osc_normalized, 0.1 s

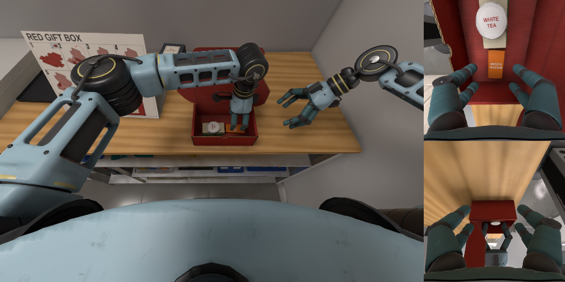R 431 -270 959, 0 57 -82, -100 0 0, 76, tips 19 -47 131, 19 46 131, -19 46 131, -19 -47 131. L 430 -97 924, 0 -1 -100, 100 -3 0, 58, tips 18 38 131, 19 -36 131, -19 -36 131, -19 36 131. Base. Head 0 63. Camera 117 -3 1358, 46 0 -89, -1 -100 0

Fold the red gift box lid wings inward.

[-0.002, -0.002, 0.000, 0.000, 0.000, 0.000, 0.32, 0.000, 0.071, -0.007, 0.000, -0.104, -0.019, 0.000, -0.104, -0.019, 0.000, 0.104, -0.019, -0.006, 0.129, 0.038, -0.050, -0.002, 0.003, -0.71, 0.000, 0.000, 0.000, 0.000, 0.000, 0.000, 0.000, 0.000, 0.000, 0.000, 0.000, 0.000, 0.000, 0.000, 0.000, 0.000, 0.000]
